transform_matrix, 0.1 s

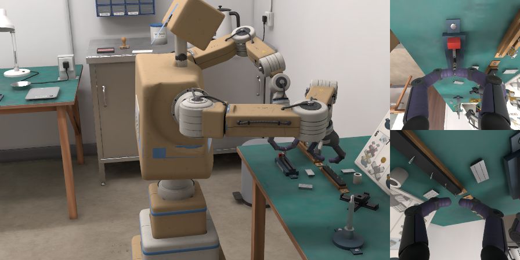R 504 -84 42, 28 33 -90, -76 65 0, 13, tips 0 -15 131, 0 14 130. L 385 -9 57, 0 -41 -91, 100 0 0, 0, tips 0 8 129, 0 -8 130. Base. Camera -156 -1520 729, 14 93 -35, 99 -16 -2
right matrix: -0.581 -0.763 0.284 0.504 -0.689 0.647 0.328 -0.084 -0.434 -0.005 -0.901 0.042; gripper: 0.013; thumb: 0.000 -0.015 0.131; index: 0.000 0.014 0.130
left matrix: -0.001 1.000 -0.002 0.385 0.914 0.000 -0.406 -0.009 -0.406 -0.002 -0.914 0.057; gripper: 0.000; thumb: 0.000 0.008 0.129; index: 0.000 -0.008 0.130
base: 0.000 0.000 0.000

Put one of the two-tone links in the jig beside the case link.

right matrix: -0.581 -0.763 0.283 0.504 -0.689 0.647 0.327 -0.084 -0.433 -0.005 -0.901 0.042
left matrix: 0.001 1.000 0.000 0.385 0.912 0.000 -0.409 -0.010 -0.409 0.000 -0.912 0.055; thumb: 0.000 -0.002 0.122; index: 0.000 0.010 0.118
